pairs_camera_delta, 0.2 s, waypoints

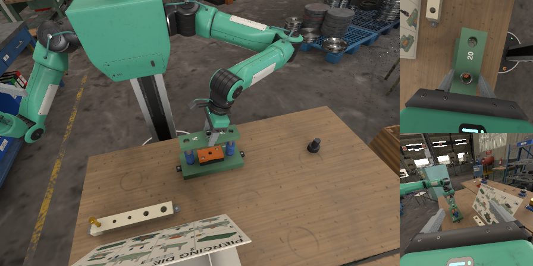R -470 -61 480, 98 19 -5, -17 73 -66, 110. L 32 10 707, -20 69 70, -22 -73 65, 56. Base. Camera 697, -8 -67 -74

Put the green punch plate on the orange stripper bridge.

R: position x=+0 y=-1 z=+0 rotation rx=-0.1 ry=+0.0 rz=+0.0 | L: position x=+0 y=-4 z=-3 rotation rx=-0.1 ry=-0.1 rz=+0.1 grip=-10 | base forward=+0 left=+0 turn_left=+0.0
